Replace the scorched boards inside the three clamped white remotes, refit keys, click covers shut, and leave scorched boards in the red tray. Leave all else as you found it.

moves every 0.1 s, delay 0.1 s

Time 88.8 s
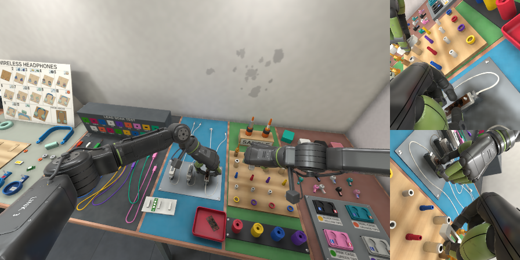C542 R554626341516587547405500532006t515532625i516560626m506545563r490543556l478542551e623547270 L513643339503600500402503519003t517467607i518443608m507456574r490460566l479461559e430585300

Lt500500499i500501499
Lt501498498i501503498m500500499r500500499l500500499
Lt501497497i501504497m500500497r500500497l500500497
Ll501500497
Lt500496499i501505498m500500497r500500497
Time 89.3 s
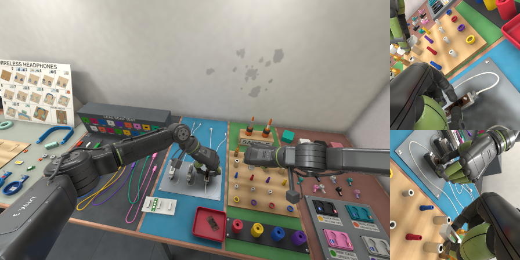C542 R554626341516587547405500532006t515532625i516560626m506545563r490543556l478542551e623547270 L513643339503600500402503519002t518467606i519443608m507456573r490460565l478461558e430585300

Lm500500497r500500497l501499498
Lm500500497l500500498
L499499498m500500497r500500497l500500498
L499497498m500500497l500500498
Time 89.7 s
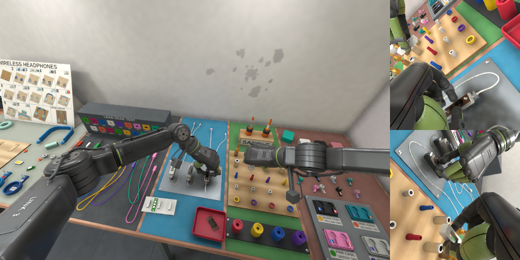C542 R554626341516587547405500532006t515532625i516560626m506545563r490543556l478542551e623547270 L513643339503600500402503519002t518467607i519444608m507456569r490460561l479460555e430585300

L499495498
L499493498m500500497r500499499l500499499
L499492498
L499491497500499500500
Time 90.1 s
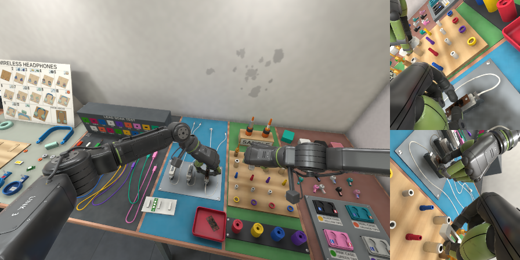C542 R554626341516587547405500532006t515532625i516560626m506545563r490543556l478542551e623547270 L513642339503600500402503519002t518467607i519444609m507456565r490460559l479460553e429584300

L499493488500494500500r499499499l500499499
L499496476500489500500
L498499461500485500500
L498500450500483499500
